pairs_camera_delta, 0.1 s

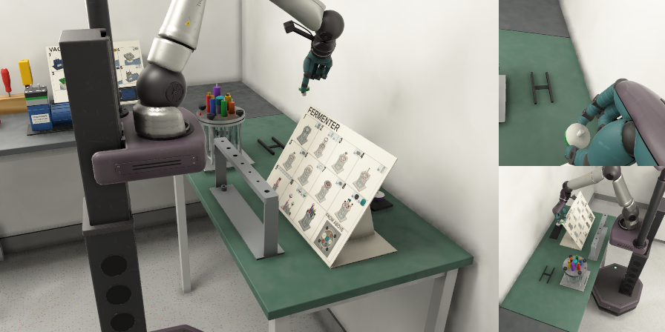R 163 -236 1414, -25 84 47, 23 -42 88, 14, tips 15 26 124, 15 65 125, 7 45 63, -10 42 56, -22 42 52. Base. Camera 711, 0 -90 -43

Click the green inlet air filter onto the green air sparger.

position x=-68 y=-11 z=+33 rotation rx=+0.0 ry=-0.1 rz=+0.1 grip=-14 thumb thumb_x=+5 thumb_y=+37 thumb_z=-16 index index_x=+7 index_y=-35 index_z=-17 middle middle_x=+0 middle_y=+0 middle_z=+0 ring ring_x=+0 ring_y=+0 ring_z=+0 little little_x=+0 little_y=+0 little_z=+0 | base forward=+0 left=+0 turn_left=+0.0
